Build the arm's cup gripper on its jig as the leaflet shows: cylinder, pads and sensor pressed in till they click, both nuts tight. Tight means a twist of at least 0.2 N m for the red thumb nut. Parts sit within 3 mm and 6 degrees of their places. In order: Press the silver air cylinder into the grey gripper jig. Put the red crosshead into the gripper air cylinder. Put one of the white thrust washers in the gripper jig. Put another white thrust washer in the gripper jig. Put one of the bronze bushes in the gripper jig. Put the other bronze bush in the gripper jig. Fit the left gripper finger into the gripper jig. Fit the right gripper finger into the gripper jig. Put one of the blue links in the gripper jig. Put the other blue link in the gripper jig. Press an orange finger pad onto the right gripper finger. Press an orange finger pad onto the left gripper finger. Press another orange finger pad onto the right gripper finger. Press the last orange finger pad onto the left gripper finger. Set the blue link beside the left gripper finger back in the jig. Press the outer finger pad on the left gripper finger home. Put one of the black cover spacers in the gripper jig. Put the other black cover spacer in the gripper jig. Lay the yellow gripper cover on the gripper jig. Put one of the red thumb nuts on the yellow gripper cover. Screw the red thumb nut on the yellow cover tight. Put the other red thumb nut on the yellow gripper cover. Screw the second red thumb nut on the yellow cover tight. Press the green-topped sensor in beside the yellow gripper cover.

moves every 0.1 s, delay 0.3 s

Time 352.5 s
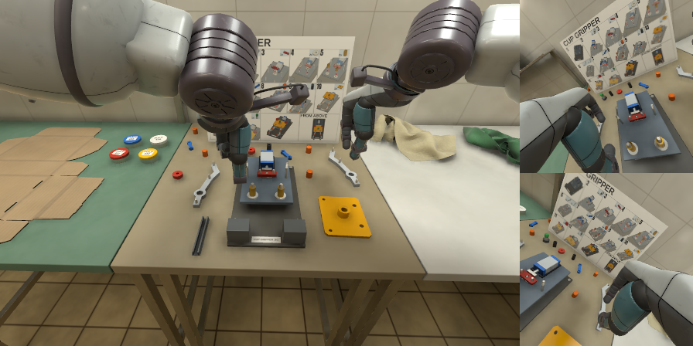C536 R551570368500600499494501600009t521537653i523580655m509555593e647509274 L485573353500600502529502404031t524477636i523405641m509446593e384486299

L492507505500486500500t500495500i501505500
L492507505500487500500t500498500i500504500
L491507505500487500500t500499500
L491507505500486499500t500499500
L491507505500486499500t500501500i500502500
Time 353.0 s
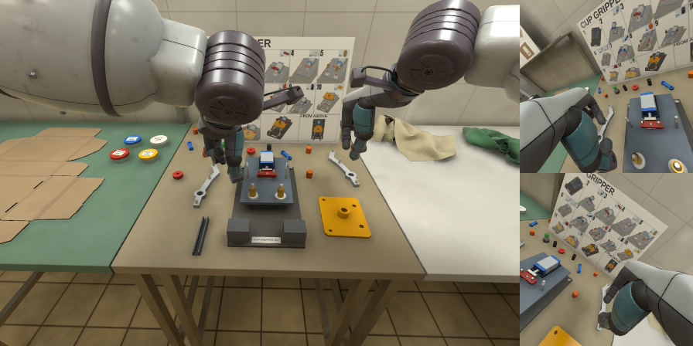C536 R551570369500600499494501600009t521537653i523580655m509555593e647509274 L480577356501600503553502415016t524468633i526416635m509446593e386492304

L491507505500486500500t501497499i501505498m500500497e506505506
L491507505500486500500t500499500i500499500m499500500e504510507
L491507505500486500500i500498500m500500501e503515508
L491507505500486500500e501517508
L491507505500486500500e502517508
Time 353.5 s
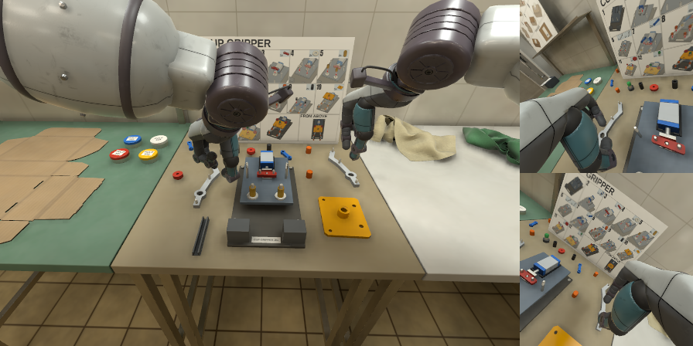C536 R551570369500600499494501600009t521537653i523580655m509555593e647509274 L476580359501600503573501431012t524466633i526421634m509446592e389494307

L491507505500486500500e502515507
L492508505500487500500e502517507
L492507505501487500500e501516506
L491507505501486500500e502516506
L491507505500486500500e501514505
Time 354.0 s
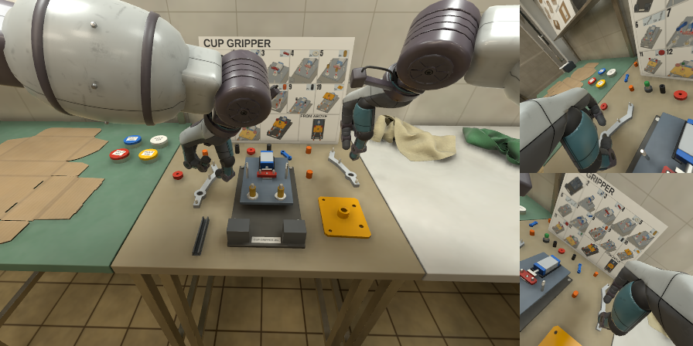C536 R551570369500600499494501600009t521537653i523580655m509555593e647509274 L471584361502600504588500453013t524466633i526418635m509446593e389502310

L491507504500487500500e500513504
L493506504500489500500e501512504
L495504503500492500500e502508503
L497503501500496500500e502505502
hold
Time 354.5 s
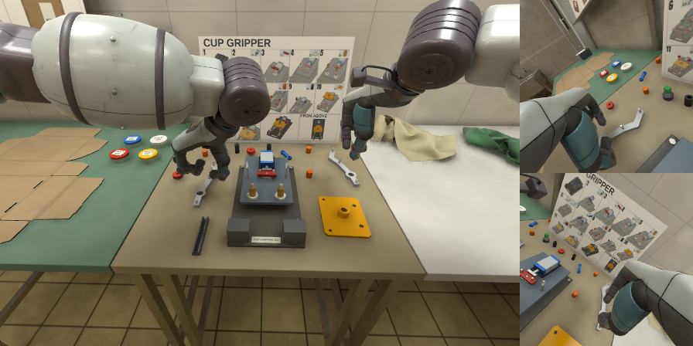C536 R551570368500600499494501600009t521537653i523580655m509555593e647509274 L466588364501600505597500476013t524466633i526418635m509446593e390511313

hold
L500500500
L500501501
L501507503e502509503
Re500500500 L501513506e501520505
L501518507500499500500e502525506
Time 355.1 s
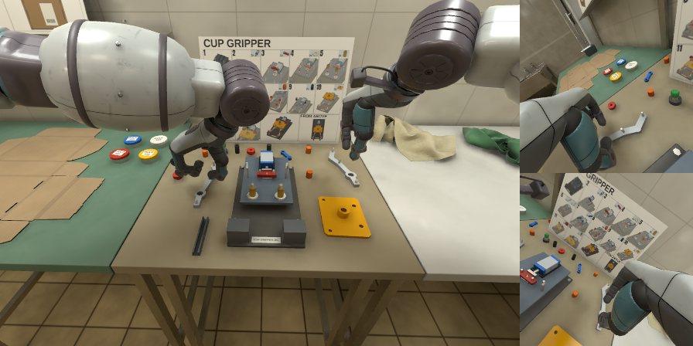C536 R551570369500600499494501600009t521537653i523580655m509555593e647509274 L465589364501600505598500481013t524466633i526418635m509446593e390513314

L501519506e501526505
L501517503e499521503
L500513501e501512502
L500507500e500508501
Le500501500
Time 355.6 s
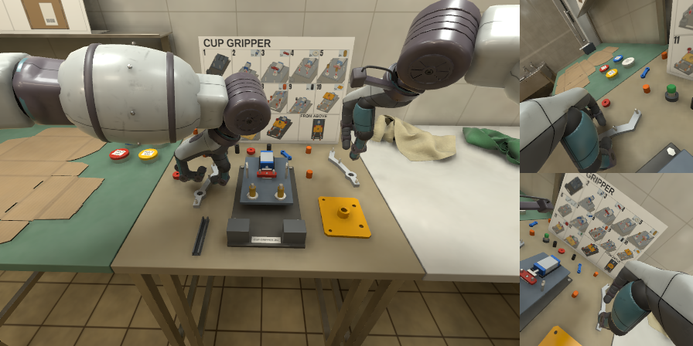C536 R551570369500600499494501600009t521537653i523580655m509555593e647509274 L465596367501600505598500482013t524466633i526418635m509446593e390523316

hold
hold
L500501500
Lt500497500i500503501
Lt500495500i500504501
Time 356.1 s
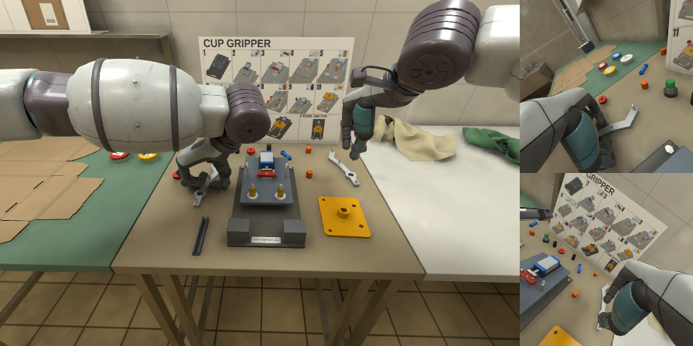C536 R551570369500600499494501600009t521537653i523580655m509555593e647509274 L465599367501600505598500482013t524466633i526418635m509446593e390526316

Li500504501
Li500504500
Li500505500
Lt500499500
Lt500497500i500504501
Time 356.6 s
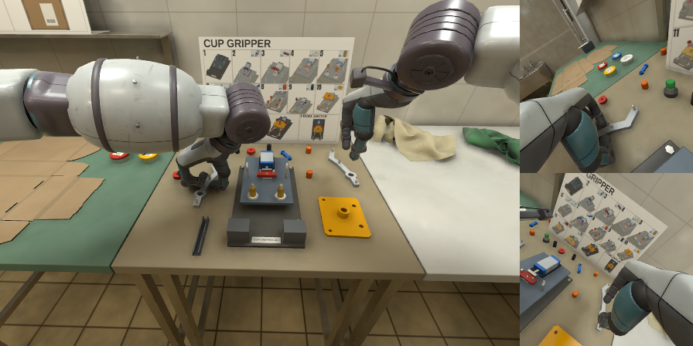C536 R551570369500600499494501600009t521537653i523580655m509555593e647509274 L465599367501600505598500482006t524461633i526423635m509446593e390526316

Lt500496500i500504501
Lt500499500i500499500
Lt501498498i501502498m500500499
Lt501494496i501506496m500501496
Lt501491496i501510496
Lm500500496
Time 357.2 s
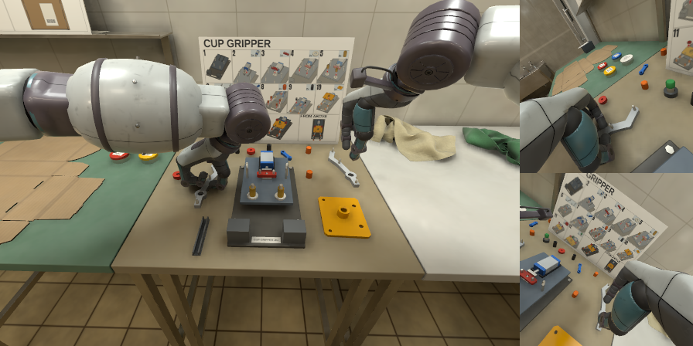C536 R551570369500600499494501600009t521537653i523580655m509555593e647509274 L465599367501600505598500482002t524459633i527427635m509446593e390526316

Lt501491497i502509496m500500496
Lm500500496
Lm500500496
Lm500500496
L500499500
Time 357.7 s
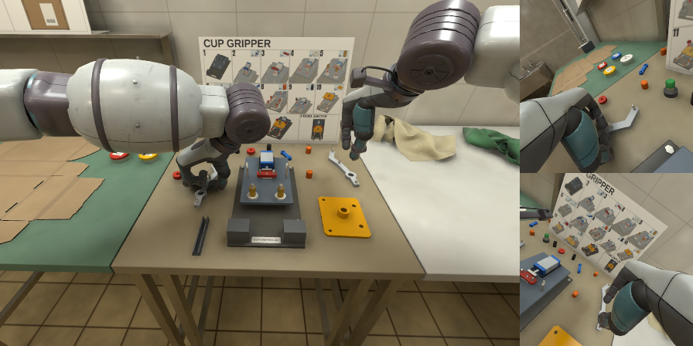C536 R551570369500600499494501600009t521537653i523580655m509555593e647509274 L465599367501600505598500482000t524458632i527428635m509446587e390526316

L500496500m500500496
L500492501
L500488500
L500484500m500498499
L500480500
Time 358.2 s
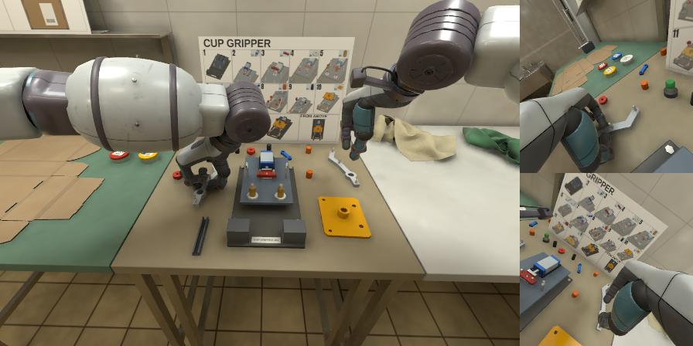C536 R551570369500600499494501600009t521537653i523580655m509555593e647509274 L465598367501600505598500482000t524458632i528428635m509446581e390526316

L500472500
Re500500500 L500460499e501472495
L502456497500507500500e498462490
L506461494500517500500e497453485
L507475492500524500500e492462483
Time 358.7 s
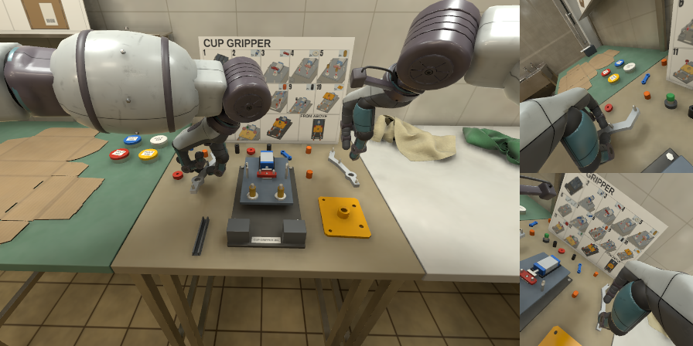C536 R551570369500600499494501600009t521537653i523580655m509555593e647509274 L466587367501600505598500482001t524457632i528428635m509444579e390520315

L508489491500528500500e484481484
L508499491500530500500e479497486
L508501492500531500500e478501486
L508500492500531499500e475503484
L509499491500530499500e475504484
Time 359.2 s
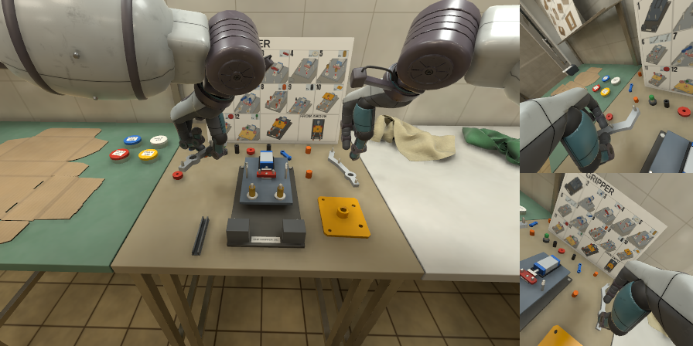C536 R551570369500600499494501600009t521537653i523580655m509555593e647509274 L469573364502600504585501447001t524457632i528428635m509444579e386501308

L509500490501530499500e475508484
L509500491501531499500e474510483
L508501492500531499500e473511482
L508500492499530498500e476512483
L509501491499530498500
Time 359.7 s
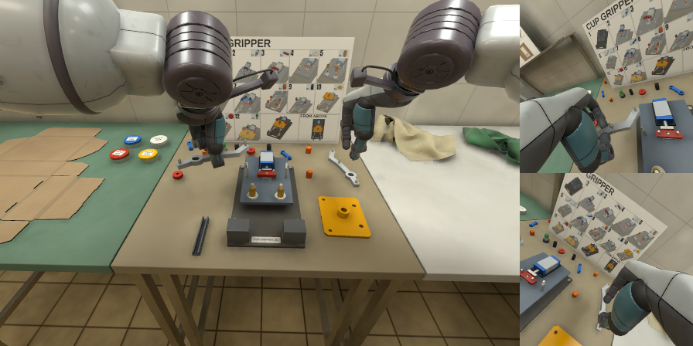C536 R551570369500600499494501600009t521537653i523580655m509555593e647509274 L474572359503600503543501409001t524457632i528428635m509444579e375502301

L509500491500530498500
L509500491500531499500
L509500491500531499500e483512487
L509501492500530498500e486515490
L509501492499530498500e488513492
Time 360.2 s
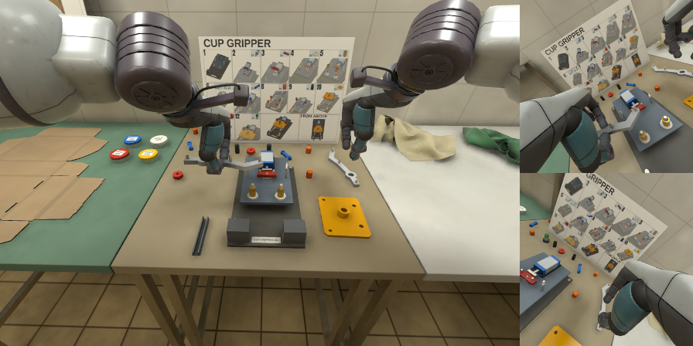C536 R551570369500600499494501600009t521537653i523580655m509555593e647509274 L479573354504600499487500401001t524457632i528428635m509444579e364507293

L509500492499531499500e493511496
L509500492499530499500e496510499
L509500492499530499500e498511502
L510500492499530499500e502511506
L510501491499531499500e506513510
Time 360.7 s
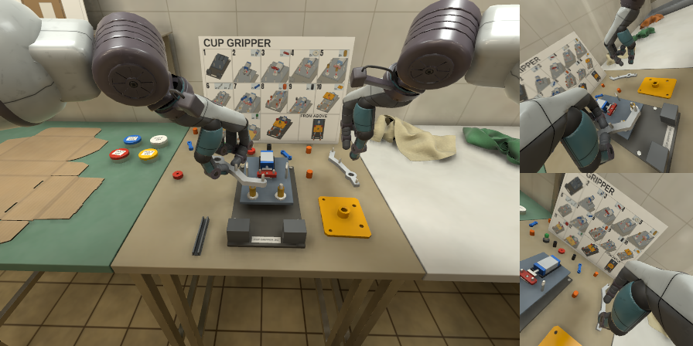C536 R551570368500600499494501600009t521537653i523580655m509555593e647509274 L484573349503600497435499424001t524457632i528428635m509444579e358512288

L510501491499531499500e507515512
L509501492499530499500e511515515
L510500492499530500500e515514518
L510504491499530500500e517516520
L510510492498528500500
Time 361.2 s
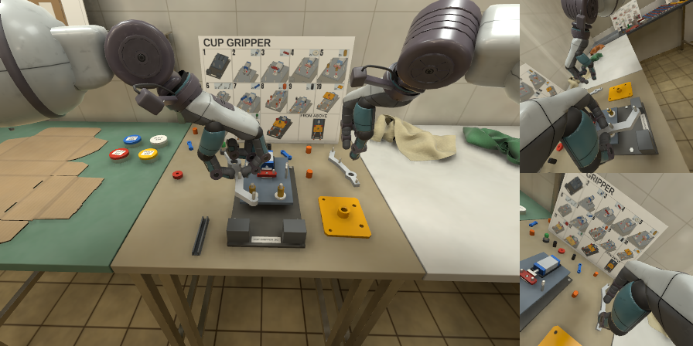C536 R551570368500600499494501600009t521537653i523580655m509555593e647509274 L489572344501600496404500471001t524457632i528428635m509444579e360518292

L507516494498521500500
L504518497499510500500
L500516499499503501500
hold
L500501500
